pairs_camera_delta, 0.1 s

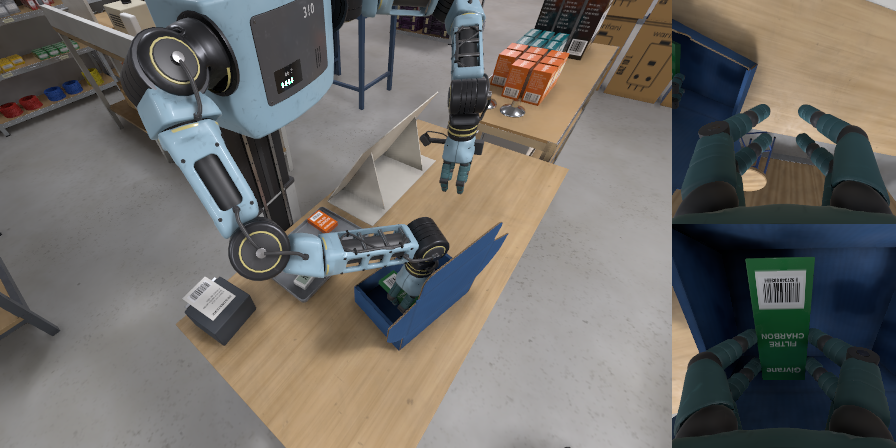R 180 178 758, 6 67 74, 80 -47 37, 47, tips 18 -33 130, 19 30 131, -19 31 131, -19 -32 131. L 299 -105 796, 15 70 70, 44 -68 59, 28, tips 19 22 131, 19 -22 131, -19 -22 131, -19 22 131. Base. Camera 1566, -6 -67 -74

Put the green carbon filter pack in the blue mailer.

R: position x=+2 y=+28 z=+32 rotation rx=-0.1 ry=-0.3 rz=-0.4 grip=-15 thumb thumb_x=+0 thumb_y=+9 thumb_z=-1 index index_x=+0 index_y=-14 index_z=-3 middle middle_x=+0 middle_y=-15 middle_z=-3 ring ring_x=+0 ring_y=+14 ring_z=-3 | L: position x=+0 y=+0 z=+0 grip=-1 thumb thumb_x=+0 thumb_y=-1 thumb_z=+0 index index_x=+0 index_y=+1 index_z=-1 middle middle_x=+0 middle_y=+0 middle_z=+0 ring ring_x=+0 ring_y=+0 ring_z=+0 | base forward=+0 left=+0 turn_left=+0.0
